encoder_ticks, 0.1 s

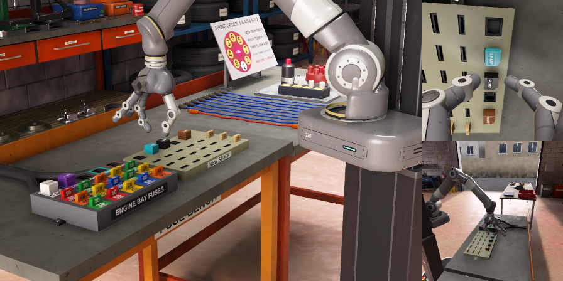R joints 55 38 -20 96 2 55 -29, 262 -551 70, 2 -3 -100, 38 -93 3, 37, tips 0 -31 176, 30 124 158, 0 29 178, -30 125 157. Torso joints 773. Base. Camera 1146 989 563, -55 -79 -29, -82 58 -2
2674,2476,1820,3142,2074,2676,1715,37,0,-31,176,30,124,158,0,29,178,-30,125,157,773,0,0,2048

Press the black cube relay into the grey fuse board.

2707,2499,1826,3141,2090,2649,1690,37,0,-31,175,30,125,157,0,29,178,-30,124,157,773,0,0,2048
